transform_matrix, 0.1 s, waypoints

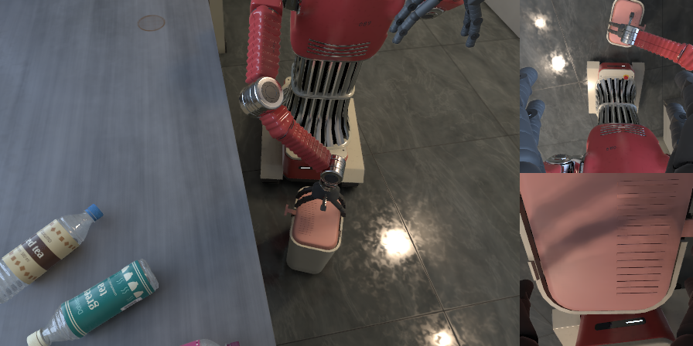R 543 -18 317, 1 0 -100, -18 -98 0, 126, tips 19 -87 138, 18 86 140, -18 88 138, -18 -85 140. L 537 86 1045, 0 0 -100, 0 -100 0, 126, tips 18 74 147, 18 -74 147, -18 -74 147, -18 74 147. Camera 1195 -260 1479, -56 1 -83, -3 100 3
right matrix: 0.983 -0.181 0.010 0.543 -0.181 -0.983 -0.001 -0.018 0.010 -0.001 -1.000 0.317; gripper: 0.126; thumb: 0.019 -0.087 0.138; index: 0.018 0.086 0.140; middle: -0.018 0.088 0.138; ring: -0.018 -0.085 0.140
left matrix: 1.000 0.000 -0.002 0.537 0.000 -1.000 0.000 0.086 -0.002 0.000 -1.000 1.045; gripper: 0.126; thumb: 0.018 0.074 0.147; index: 0.018 -0.074 0.147; middle: -0.018 -0.074 0.147; ring: -0.018 0.074 0.147

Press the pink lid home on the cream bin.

right matrix: 0.983 -0.181 0.022 0.563 -0.181 -0.983 -0.001 -0.022 0.022 -0.003 -1.000 0.317; thumb: 0.019 -0.073 0.147; index: 0.018 0.070 0.147; middle: -0.018 0.074 0.147; ring: -0.018 -0.070 0.147
left matrix: 1.000 0.000 -0.001 0.537 0.000 -1.000 0.000 0.086 -0.001 0.000 -1.000 1.045
